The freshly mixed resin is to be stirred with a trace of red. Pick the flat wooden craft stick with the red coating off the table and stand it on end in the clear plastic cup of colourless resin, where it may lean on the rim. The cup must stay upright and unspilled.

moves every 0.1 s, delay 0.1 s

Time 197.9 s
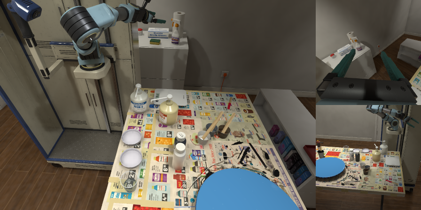C541 R504581543557529577570532436080e434553411

hold
R506505498499502501500
R515513493497504502500
R526522488495507504500
R535530484493510505500
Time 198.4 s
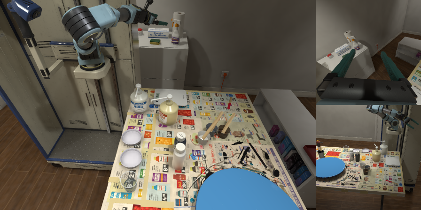C541 R510586540560534572565531431080e436552412

R540534482492511506500
R541535480492511506500
R541534479493511505500
R541534479493511505500
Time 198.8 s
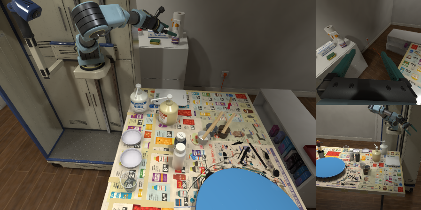C541 R528601532567546558551528419080e444551417

R541533480493511505500
R541532480493511504496
R542532479493511504500
R541531479493510504500
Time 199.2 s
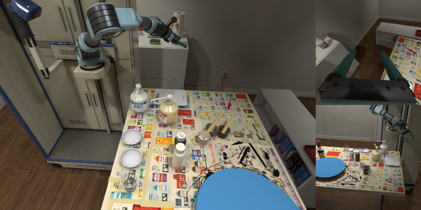C541 R544614524571555544538523410076e452552422

R541530479494510503500
R542530479494510503496
R542530479494510503500
R542530480494510502500
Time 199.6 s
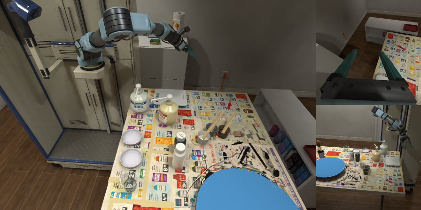C541 R562627515573562528523517404072e464556428

R542530480495510502500
R542529480495509502496
R541528479495509501500
R542529479495509500497
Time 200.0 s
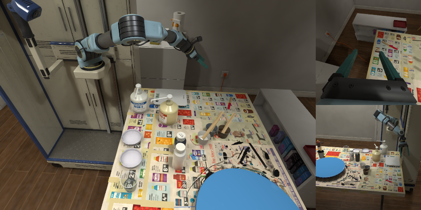C541 R581640506574566513509510401068e476564435

R542529480495509500500
R542529480495509500500e525531518
R541529479496508499500
R541530478496508499496
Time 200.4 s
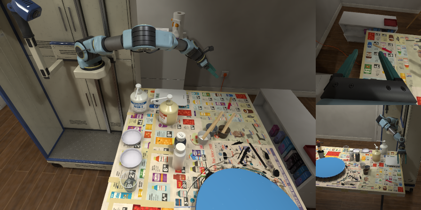C541 R601655496574567497495502400065e489579444

R540529478496508498500
R539530478496508497500
R537531476495507497500
R536532475496507497500
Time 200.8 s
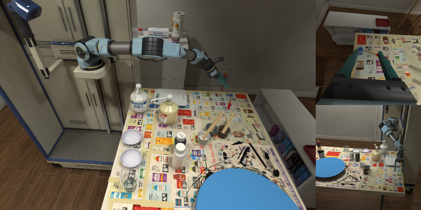C541 R618669486575564485484496401061e497594454

R532532475496506496500
R527531475497505495500
R520526478497504495500
R514521482498503496500
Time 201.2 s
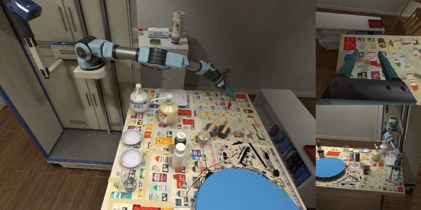C541 R630682476577559476476492403061e501611464

R507513488499502497500
R502504494
hold
hold
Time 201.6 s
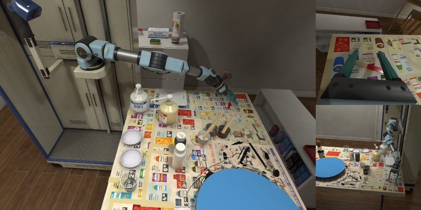C541 R632686473578557474474491404061e502615466

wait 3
R500498500
hold
hold
R499498500
R498499501
R498501502
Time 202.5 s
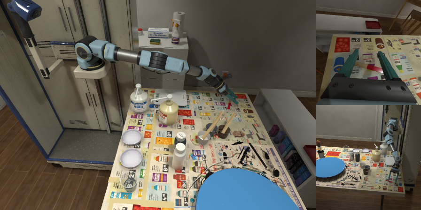C541 R632685473578557474474491404061e502615466

R497502503
R496502503
R496502503
R497503503
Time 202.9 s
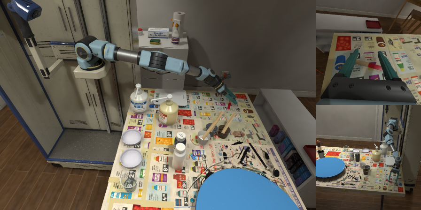C541 R630686474578557474474491404061e502615465

R498504502
R498504501
R499504500
R499505500
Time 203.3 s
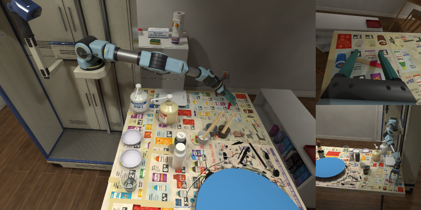C541 R630689475578557474474491404061e502616466

R499505500
R499505500
R500505500
R500499500
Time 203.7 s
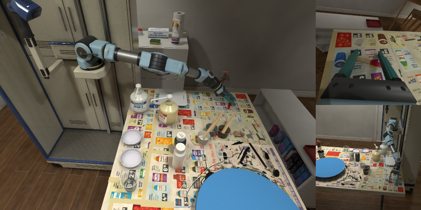C541 R630690475578557474474492404061e502617466

hold
hold
R499499500
hold
hold
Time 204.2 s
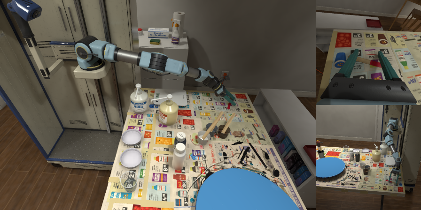C541 R630690475578557474474492404061e502617466

R485500506500506501500
R470501513501512502500
R463502514502514503500
R462503508503514503488
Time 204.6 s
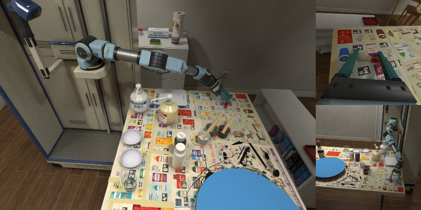C541 R622690479574558466463493407061e502614465

R462504504505514501500
R462504502506514500479
R465503499505514501500
R469502495503514502485
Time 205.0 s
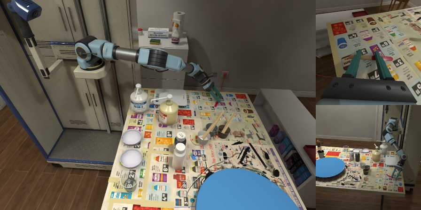C541 R605691480565561455443500418036e501609461

R474502494502515503500
R480502493502514502473
R488502496502509502500
hold
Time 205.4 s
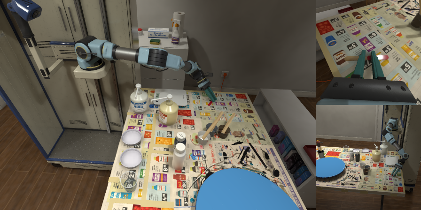C541 R598691478556563446430500428012e501608461

hold
R499500500
R500494500
R500485500500500500500
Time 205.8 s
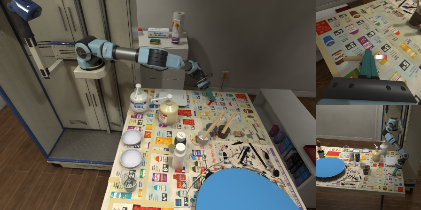C541 R597690478554564446429500430000e501608461

R500471499
R500466499
R500475500
hold
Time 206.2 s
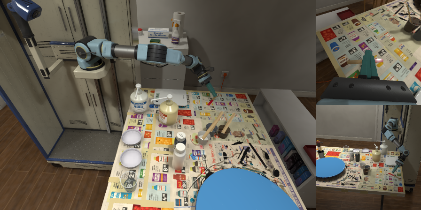C541 R597679478554564446429500429000e500600459

hold
hold
hold
R500502501500504500530
R501505503501508501540
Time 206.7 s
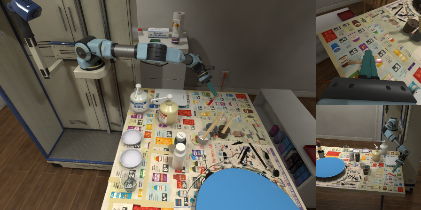C541 R597679478554564445429500430000e500600459

R502508505501511502540
R502509506501514501540
R501510508501516501540
R500510507501516501540
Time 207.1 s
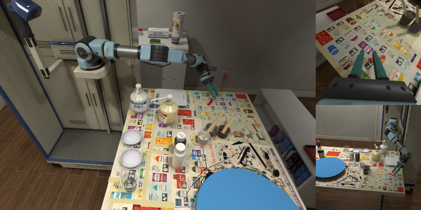C541 R598683480542566438417500444030e503606469

R498509506501514500534
R496507505501513500500
R496505504501511500500
R496503503501508500500
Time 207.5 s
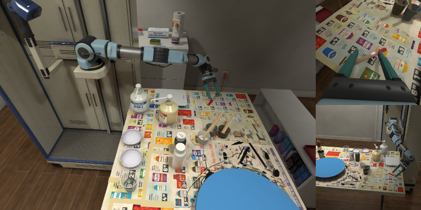C541 R597687483526568432407500464068e505616486

R498501501
hold
hold
hold
R499500500
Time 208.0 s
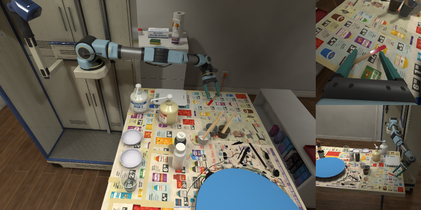C541 R597688483524568431406500467068e505617488

R498502500
R498504500
R499505499
R499505499
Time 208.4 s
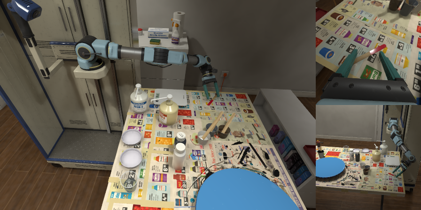C541 R596690483524568431406500467068e504618488

R499505500
R499504500
R500504500
R500499500
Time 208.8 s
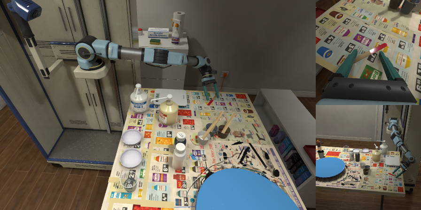C541 R596691483524568431406500467068e504619488

hold
hold
R499499500
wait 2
R492500509500501500491
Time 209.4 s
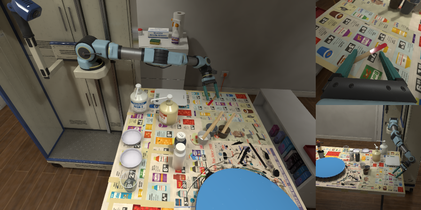C541 R596691483524568431406500467068e504619488

R485501518500502500483
R482501520500502500500
R481501516501503501475
R479501513501503501500
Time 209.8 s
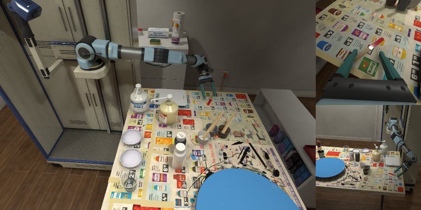C541 R590691489522568430405500470069e505617488

R478501511501503500466
R478501507501503501500
R478501506501503501473
R481501504
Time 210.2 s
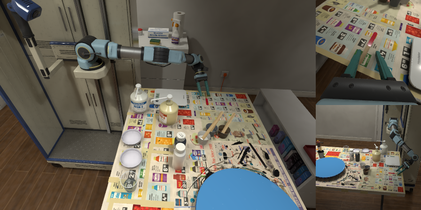C541 R581691493520567429404500473036e505615484

R485501500501503501464
R491501501
R496501501
hold
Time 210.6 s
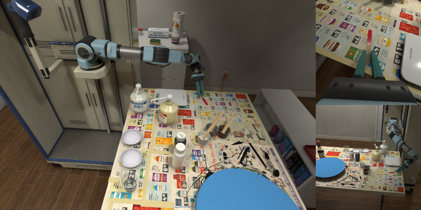C541 R578691493518568429403500475014e504614482

R499500499
R499493499
R499484499
R500471499
R500466499
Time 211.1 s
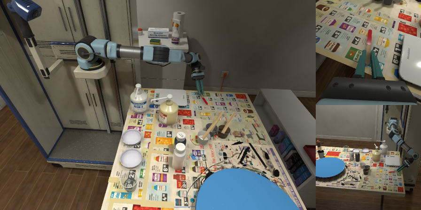C541 R577687493518568429403500476013e504610480

R500476500
R499491500
hold
hold
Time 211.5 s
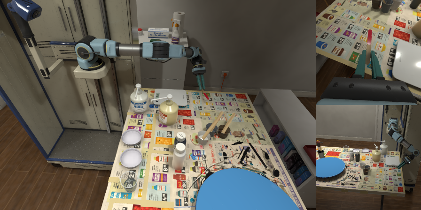C541 R577679493517568429403500476013e504606480

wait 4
R499500500
hold
hold
hold
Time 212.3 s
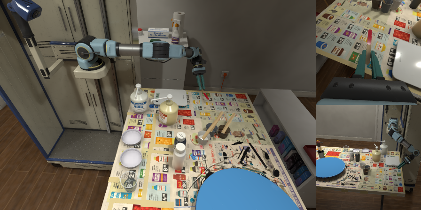C541 R577679493518568429403500476013e504606480

R495494490500498503500
R489487479500495507500
R483481468500493512500
R480478462500492515500
R478476458500492517500
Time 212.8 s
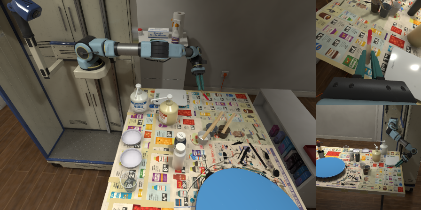C541 R572674483515570430406487468013e501598466

R477474457500491517500
R477474457500491517500e482466467
R477474457500492517500
R477474458499492516500
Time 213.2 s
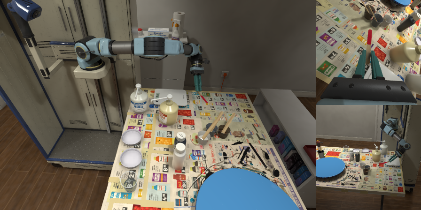C541 R563663465506573432417466456013e494585451

R477474457499491516500
R477474457500491517500
R477474458500491517500
R476475458500491516500e477470484
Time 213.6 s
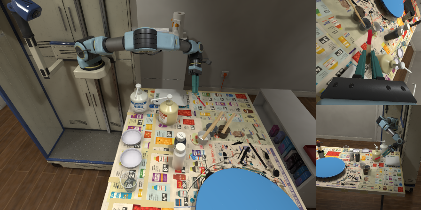C541 R555654449499573431432449447013e487577442

R476475459500491516500e476469487
R475475459500491516500e476476485
R475477460500491516500e476482482
R474478460501491516500
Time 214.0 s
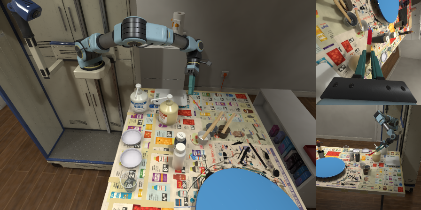C541 R544643431491572431454435439014e476565435

R474479461501492517500
R473482462502492517500
R473484462502491517500
R473486463503492516500
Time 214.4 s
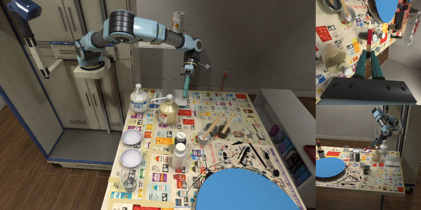C541 R532634412482570431483428433014e463557426

R473488465504492516500
R472491465504492517500e479496486
R472494466504493517500
R473497467505493516500
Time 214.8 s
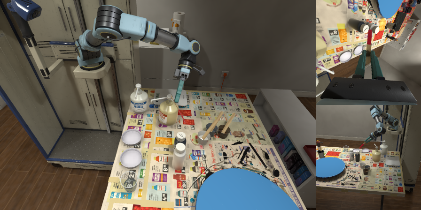C541 R520630397473568432509431428014e454555421

R474498467505493516500
R474500468506494517500
R474503468506494517500
R475505468506494516500
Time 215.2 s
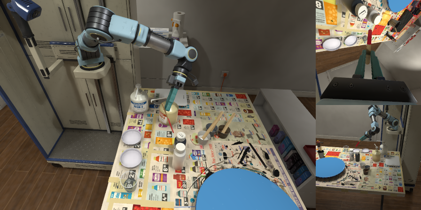C541 R511630384464566434529440425014e450554418

R476507468506494516500e491510488
R477509469506494516500
R477510468506494517500
R478511468507494517500
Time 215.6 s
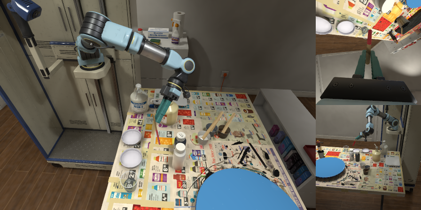C541 R500633370454562436548457424014e446558413

R479512468507495516500
R480513468507495516500
R481514468507494516500
R482514470506495515500
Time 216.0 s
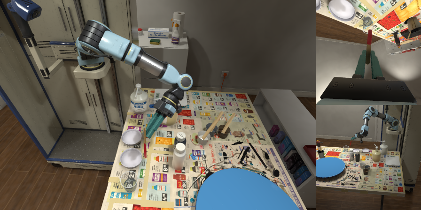C541 R490639355443555439563482425014e446566408

R484513472505495514500
R488511478504496511500
R491508484503497508500
R495504492
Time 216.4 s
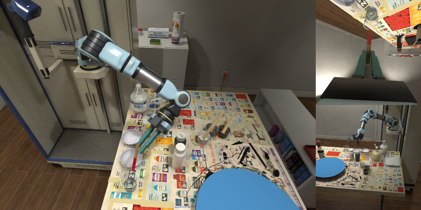C541 R484644344438549439569499428014e447572406

hold
R500499501500500500500
R500499501
hold
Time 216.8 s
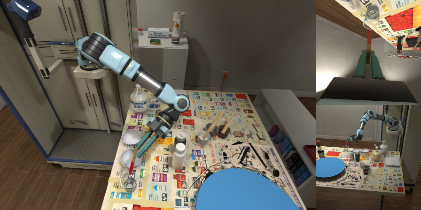C541 R483646342437548439570502429014e448573406

hold
hold
hold
R500499501
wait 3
R499508500e498508496
R498519498
R496529496499499500500
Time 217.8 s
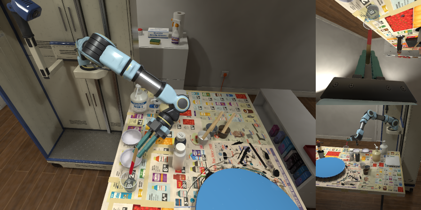C541 R483648342437548439570502429014e448576405

R496533495499499499500
R494533495
R495529495
R496520496
